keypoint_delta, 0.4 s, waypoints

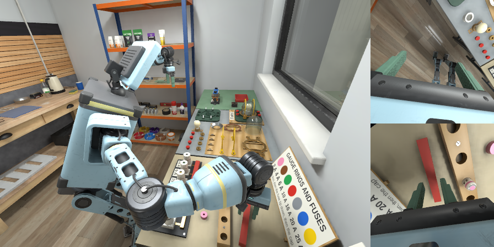R 183 557 367, 0 100 0, -91 0 42, 35. L -123 304 1198, 0 100 0, 37 0 -93, 110. Base. Camera 1461, -3 47 88, 100 6 0

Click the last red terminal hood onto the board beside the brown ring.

R500535500
